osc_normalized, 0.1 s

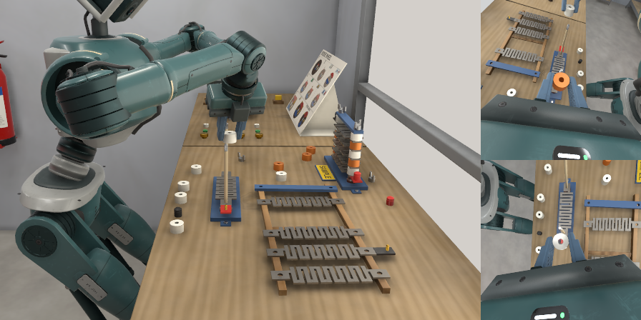R 341 -216 208, -13 48 -87, 97 25 0, 28. L 335 38 204, 0 -82 -58, -100 0 0, 28. Base. Camera 338 -1173 490, 3 94 -34, 100 -2 1

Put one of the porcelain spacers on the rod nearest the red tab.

[-0.014, 0.051, -0.013, 0.000, 0.000, 0.000, 1.00, -0.004, -0.057, -0.012, 0.000, 0.000, 0.000, 1.00, 0.000, 0.000, 0.000]
